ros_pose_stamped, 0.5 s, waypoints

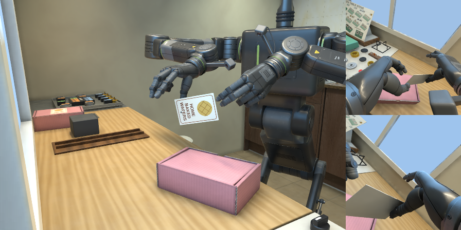R 571 -103 1073, 53 -6 -85, 85 -2 53, 96, tips 20 -13 122, 24 106 124, 6 106 125, -10 40 66, -21 39 60. L 491 20 1084, 26 -74 -62, -94 -33 0, 31, tips 15 -24 124, 23 -69 125, 7 -70 125, -10 -40 66, -22 -39 59. Base. Camera 1127 376 1223, -74 -62 -24, -64 77 -3
right_pose: {position: {x: 0.5713, y: -0.1029, z: 1.0731}, orientation: {x: 0.691, y: 0.667, z: 0.178, w: 0.213}}
right_gripper: {position: 0.0960}
right_thumb: {thumb_x: 0.0201, thumb_y: -0.0128, thumb_z: 0.1225}
right_index: {index_x: 0.0238, index_y: 0.1061, index_z: 0.1241}
right_middle: {middle_x: 0.0065, middle_y: 0.1062, middle_z: 0.1253}
right_ring: {ring_x: -0.0097, ring_y: 0.0402, ring_z: 0.0661}
right_little: {little_x: -0.0210, little_y: 0.0393, little_z: 0.0596}
left_pose: {position: {x: 0.4908, y: 0.0204, z: 1.0836}, orientation: {x: 0.734, y: -0.520, z: 0.356, w: 0.253}}
left_gripper: {position: 0.0308}
left_thumb: {thumb_x: 0.0149, thumb_y: -0.0236, thumb_z: 0.1239}
left_index: {index_x: 0.0233, index_y: -0.0689, index_z: 0.1255}
left_middle: {middle_x: 0.0065, middle_y: -0.0701, middle_z: 0.1248}
left_ring: {ring_x: -0.0102, ring_y: -0.0405, ring_z: 0.0662}
left_little: {little_x: -0.0216, little_y: -0.0392, little_z: 0.0593}
base: {forward: 0.0000, left: 0.0000, turn_left: 0.000}

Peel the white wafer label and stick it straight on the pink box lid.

right_pose: {position: {x: 0.5717, y: -0.1033, z: 1.0728}, orientation: {x: 0.691, y: 0.668, z: 0.178, w: 0.213}}
right_thumb: {thumb_x: 0.0192, thumb_y: -0.0136, thumb_z: 0.1216}
right_index: {index_x: 0.0236, index_y: 0.1053, index_z: 0.1243}
right_middle: {middle_x: 0.0065, middle_y: 0.1064, middle_z: 0.1252}
right_ring: {ring_x: -0.0098, ring_y: 0.0401, ring_z: 0.0658}
right_little: {little_x: -0.0207, little_y: 0.0393, little_z: 0.0597}
left_pose: {position: {x: 0.5006, y: -0.0067, z: 1.0598}, orientation: {x: 0.734, y: -0.520, z: 0.356, w: 0.253}}
left_gripper: {position: 0.0213}
left_thumb: {thumb_x: 0.0151, thumb_y: -0.0311, thumb_z: 0.1230}
left_index: {index_x: 0.0233, index_y: -0.0637, index_z: 0.1247}
left_middle: {middle_x: 0.0065, middle_y: -0.0664, middle_z: 0.1241}
left_ring: {ring_x: -0.0102, ring_y: -0.0404, ring_z: 0.0644}
left_little: {little_x: -0.0210, little_y: -0.0392, little_z: 0.0583}
base: {forward: 0.0000, left: -0.0001, turn_left: 0.000}
